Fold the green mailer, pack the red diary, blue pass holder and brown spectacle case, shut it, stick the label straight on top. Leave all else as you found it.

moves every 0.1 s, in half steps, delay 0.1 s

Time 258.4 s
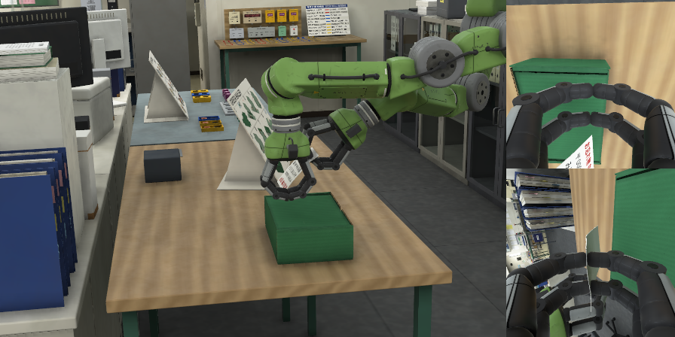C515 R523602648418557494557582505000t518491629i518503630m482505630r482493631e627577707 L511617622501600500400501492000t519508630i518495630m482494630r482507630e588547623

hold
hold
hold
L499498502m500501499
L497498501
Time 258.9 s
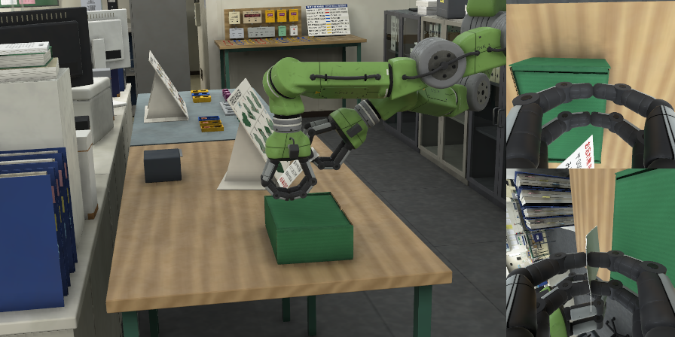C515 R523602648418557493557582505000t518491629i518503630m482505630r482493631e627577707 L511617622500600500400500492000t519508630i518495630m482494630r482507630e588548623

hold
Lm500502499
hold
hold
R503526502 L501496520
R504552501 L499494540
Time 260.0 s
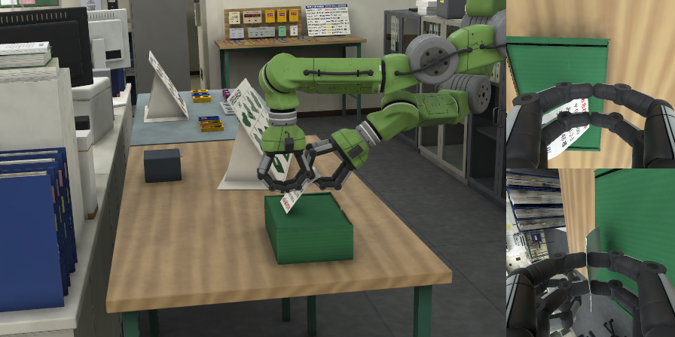C515 R524615648418557493557582505000t518491629i518503630m482505630r482493631e629579708 L509616634500600500400500491000t519508630i518495630m482493630r482507630e586546629

R513520499 L499494548m500502499
R514522500 L501502542
R513522502 L502510536
R513522502 L507526525i500503499
R513520502 L511540515
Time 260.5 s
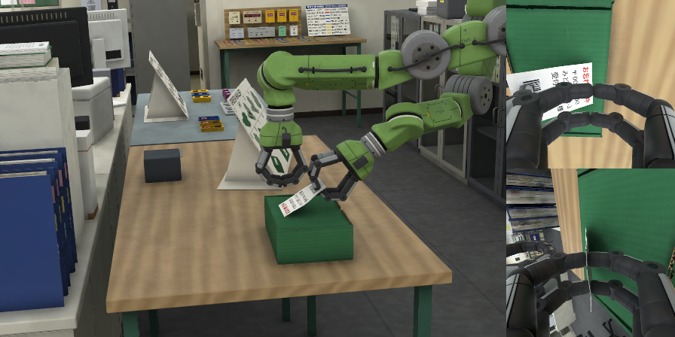C515 R527621648418557493557582504000t518491629i518503630m482505630r482493631e630580710 L509617645500600500400500492000t519508630i518495630m482494630r482507630e585545634

R510512500 L515550506
L513548502t500498499
L510542500
L507534500
L506528499
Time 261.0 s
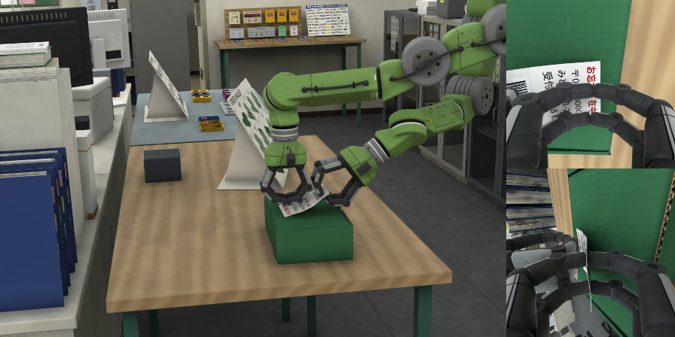C515 R529624648418557493557582504000t518491629i518503630m482505630r482493631e631580710 L511629647501600500400501492000t519509630i518496630m482494630r482507630e585548635

L506524502
L504514501
R502498501 L506508499500502500500t500496498i500506496m500506497r500494497
Lt500490494i500515490m500515491r500485491
L506508499500500500500t500485489i500522482m500523483r500477483
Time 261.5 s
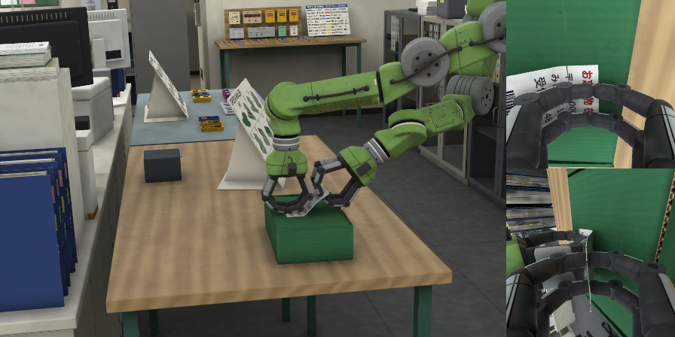C515 R528624648418557493557582504000t518491629i518503630m482505630r482493631e631580710 L511633647500600500400500492000t519508629i518496630m482494629r482506629e585549635

Lt500485490r500477483
Lm500523484
Lr500477484
hold
Li500522483
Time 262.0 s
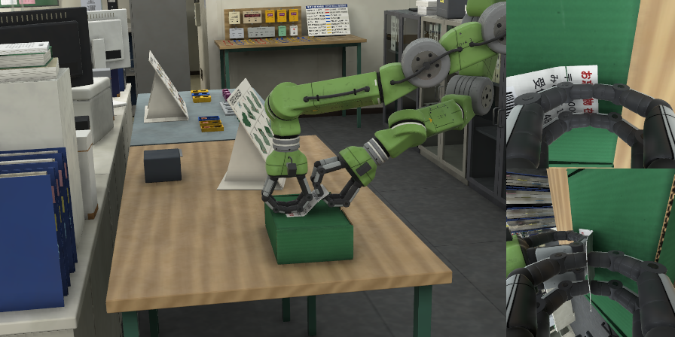C515 R528624648418557493557582504000t518491629i518503630m482505630r482493631e631580710 L511633647499600500400499492000t519507629i518497629m482495629r482505628e585549635

Lt500485490m500524483r500476483
hold
hold
hold
R504496501t500503498i500496498m500493495r500505497
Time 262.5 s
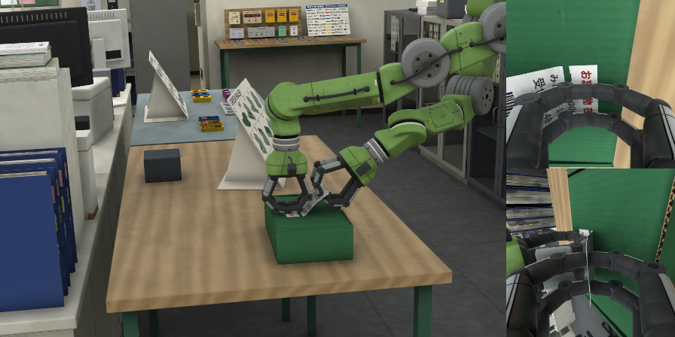C515 R528624649418557493557582504000t518492629i518504630m482505630r482493631e631580710 L511633647499600501400499492000t519506629i518496629m482494629r482505629e585549635

R506492499501500498500t500499500i500499500m500499500r500501500
R506490499i500501500m500501500r500499500
R507490500499500497500t500498500i500502500m500502500r500498500
R508490498t500498500i500502499m500502499r500498500
R510490500501500498500t500497500i500502499m500501498r500497500
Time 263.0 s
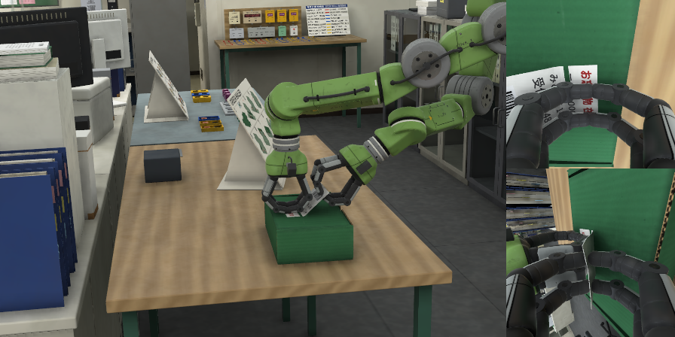C515 R529623649419559493559581505000t518490630i518505631m482508632r482492631e631580710 L511633647499600501400499492000t519506629i518496629m482494629r482504629e585549635

R514492500501500498500t500492500i500512499m500508497r500491500
R519494501499500497500t500491501i500516499m500510496r500490500
R526496501499500497500t500494501i500511500m500509495
R533498501t500498500m500505494
R535500502i500500501
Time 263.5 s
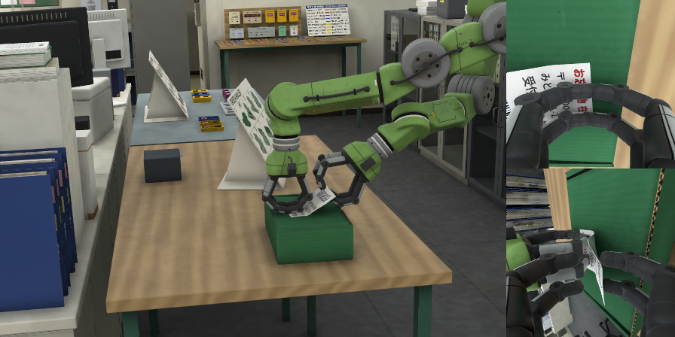C515 R532622649420560494560580505023t518481631i518519630m482521632r482483631e632580711 L511633647499600501400499492000t519506629i518496629m482494630r482504629e585549635

R537500506499498497500m500500497
R533500525500500493500m500499499
R532498546502500489500m500498500 Lt500486490i500522483r500477483
R532494570501500484500m500497501 L508496498t500492494i500514489m500516489r500485489
R528490590502500480500 L510486500t500504500i500498498m500500497r500501498
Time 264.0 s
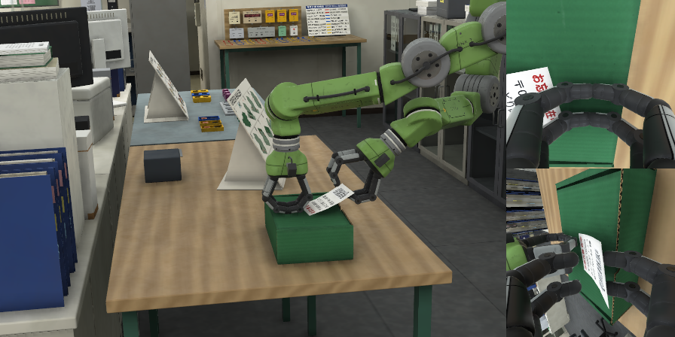C515 R541622654423564494564577505023t518481630i518519631m482522628r482481631e638580718 L511633647499600501400499492000t519506629i518496629m482494630r482504629e585549635

R517486599501500477500m500497502 L510478500t500512501i500486501m500488500r500513500
R506484604504502473500 L512476501t500512502i500485502m500487501r500514501
R495484606503502471500m500498502 L520482502
R488484603503500468500 L526488501m500494501
R485482604503500468500 L533496501t500501500
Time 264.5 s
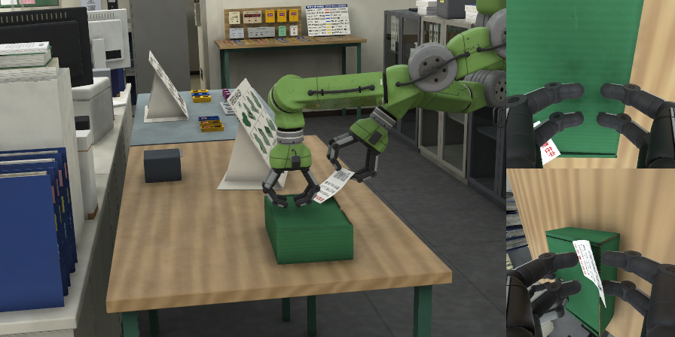C515 R545619681440580495580560506023t518481630i518519631m482519630r482481631e647578726 L514629648499600500400499492018t519518631i518484630m482484630r482517630e589552635

R485482596504502469500 L536498500
R491490562504502481500 L538500502
R497496522 L537504503
R502500504 L537506503
Re496502499 L533508501e526508498
